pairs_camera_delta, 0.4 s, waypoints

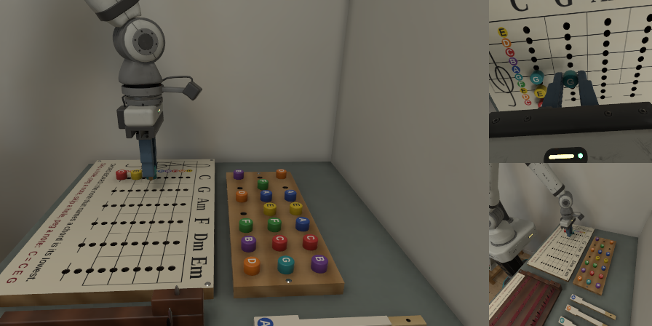R -177 7 668, -2 93 37, 7 37 -93, 21. Camera 305, 2 -93 -37

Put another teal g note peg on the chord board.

position x=-10 y=+17 z=+6 rotation rx=+0.0 ry=-0.1 rz=+0.3 grip=-9
